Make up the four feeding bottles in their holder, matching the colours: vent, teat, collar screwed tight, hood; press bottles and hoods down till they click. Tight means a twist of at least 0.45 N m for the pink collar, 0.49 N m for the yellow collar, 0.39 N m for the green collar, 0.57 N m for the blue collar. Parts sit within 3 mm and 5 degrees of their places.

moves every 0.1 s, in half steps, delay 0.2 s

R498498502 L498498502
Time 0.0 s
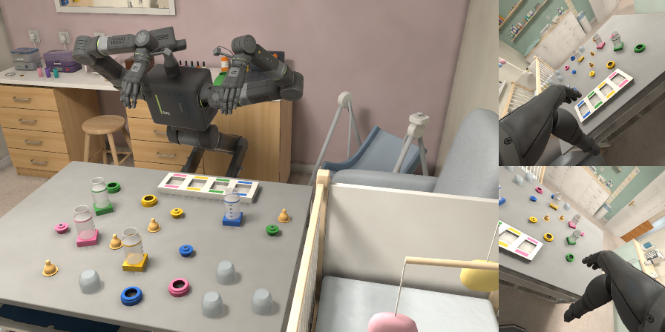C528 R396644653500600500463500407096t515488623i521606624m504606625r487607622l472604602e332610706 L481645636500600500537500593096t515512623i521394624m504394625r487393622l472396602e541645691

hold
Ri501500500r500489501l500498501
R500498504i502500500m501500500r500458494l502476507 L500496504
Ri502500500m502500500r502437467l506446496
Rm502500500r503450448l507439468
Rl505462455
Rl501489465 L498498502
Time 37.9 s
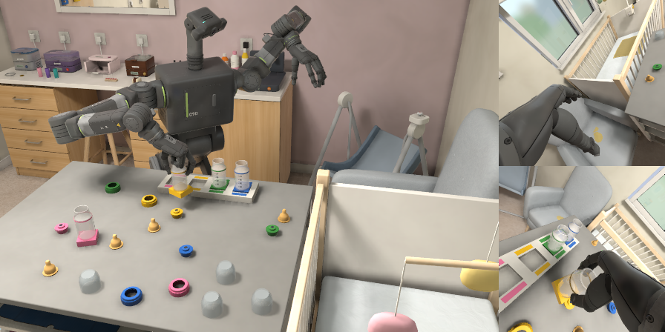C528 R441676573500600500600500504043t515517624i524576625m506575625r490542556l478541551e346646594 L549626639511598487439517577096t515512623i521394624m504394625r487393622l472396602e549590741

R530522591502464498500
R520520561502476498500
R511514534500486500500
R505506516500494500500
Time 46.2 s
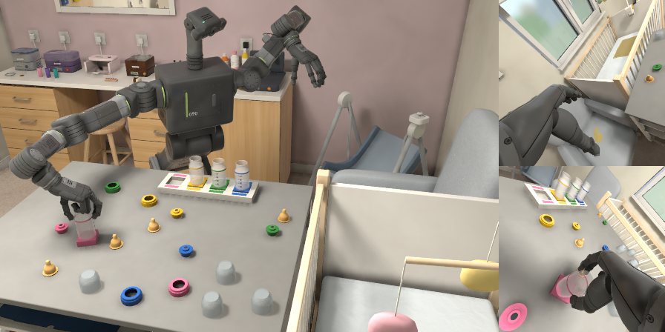C528 R374689525500600500598500519050t515514624i524578625m507580625r490540566l478539560e349648592 L549625638511598487439517577096t515512623i521394624m504394625r487393622l472396602e549590741

R500500500i500501500m500496500
Rt501501500i500499500m500500501
Rt501512499i500494499m500496499r500501499l501501499
Rt502522497i499489499m499491498r500500497l501500497
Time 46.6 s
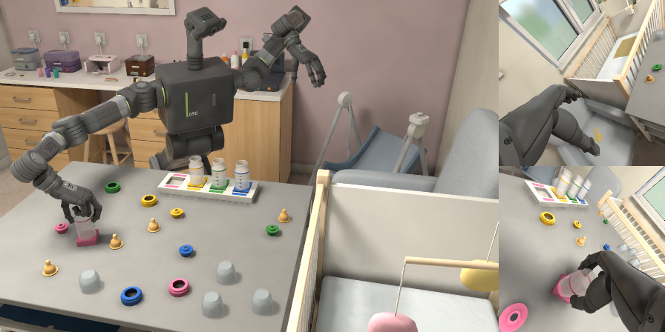C528 R374691525500600500598500519048t515513624i524578625m507576625r490540566l478539560e349649592 L549625638511598487439518577096t515512623i521394624m504394625r487393622l472396602e549590741

R502494504t502527494i499486498m499487496l501500497
R506488508500498500500r500500497l501500497
R517476525500490498500t502527494i498484497m500486496r500500497l501501497
R530464543500482498500r500500497
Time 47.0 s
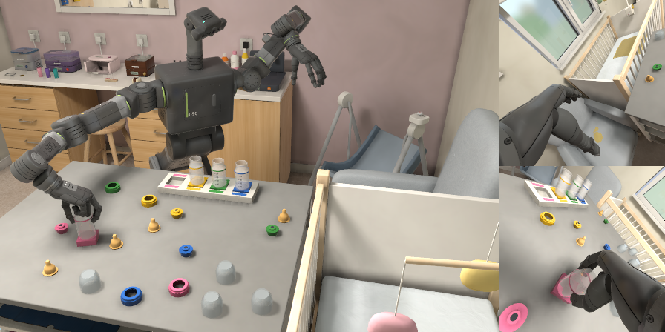C528 R374690525500600500598500519043t515517624i524576625m506575625r490540563l479539557e349649592 L549625638511598487439517577096t515512623i521394624m504394625r487393622l472396602e549590741

R547460570500472500500r500500497l500500498
R562464589500464500500t502528493m500487496r500500497l500500498e463490531
R572470603500458500500
R576476607500456500500
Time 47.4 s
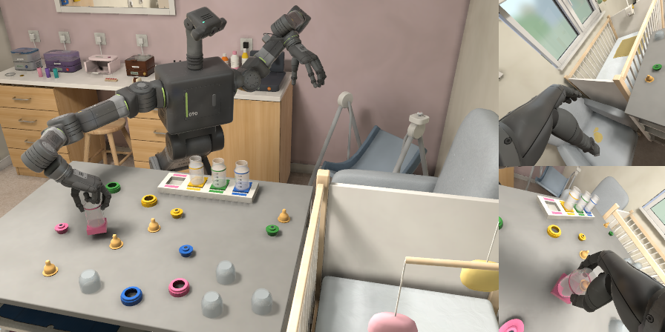C528 R381684535500600499594500533043t515517624i524575625m506574625r490540560l479540554e344648596 L549625638511598487439517577096t515512623i521394624m504394625r487393622l472396602e549590741

R576482607502456500500r500501498l500501499
R576482607502456498500
R578484609502454498500
R578486611502454498500t501528493r499501499l500501499e508498492
